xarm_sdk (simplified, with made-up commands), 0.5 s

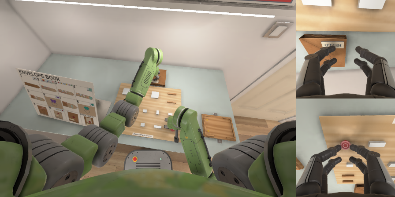R 297 -144 37, 20 -3 -98, 13 99 0, 20, tips 18 -18 147, 18 18 147, -18 17 147, -18 -19 146. L 641 -15 58, 31 5 -95, 12 99 9, 50, tips 19 32 147, 18 -34 148, -18 -32 147, -18 32 147. Base. Head 0 60. Camera 100 -1 690, 50 0 -87, 0 -100 0
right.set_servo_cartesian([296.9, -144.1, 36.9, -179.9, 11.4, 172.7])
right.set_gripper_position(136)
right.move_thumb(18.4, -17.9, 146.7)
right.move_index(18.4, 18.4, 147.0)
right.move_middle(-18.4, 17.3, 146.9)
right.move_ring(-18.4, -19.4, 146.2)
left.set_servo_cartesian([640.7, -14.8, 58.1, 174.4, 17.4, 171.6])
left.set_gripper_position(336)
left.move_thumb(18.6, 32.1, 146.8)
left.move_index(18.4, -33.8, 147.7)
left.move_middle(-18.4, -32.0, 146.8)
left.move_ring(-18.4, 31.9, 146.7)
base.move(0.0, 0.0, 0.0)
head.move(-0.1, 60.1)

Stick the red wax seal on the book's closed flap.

right.set_servo_cartesian([295.5, -143.9, 37.7, -179.9, 11.5, 172.6])
right.set_gripper_position(135)
right.move_thumb(18.4, -18.4, 146.8)
right.move_index(18.4, 17.4, 146.5)
right.move_middle(-18.4, 6.0, 147.0)
right.move_ring(-18.4, -10.5, 146.7)
left.set_servo_cartesian([570.3, 43.7, 74.0, 178.9, 15.1, 171.4])
left.set_gripper_position(327)
left.move_thumb(19.2, 32.3, 146.8)
left.move_index(18.4, -32.2, 147.2)
left.move_middle(-18.4, -31.7, 146.2)
left.move_ring(-18.4, 31.8, 146.2)
base.move(0.0, 0.1, 0.0)
head.move(0.0, 60.1)
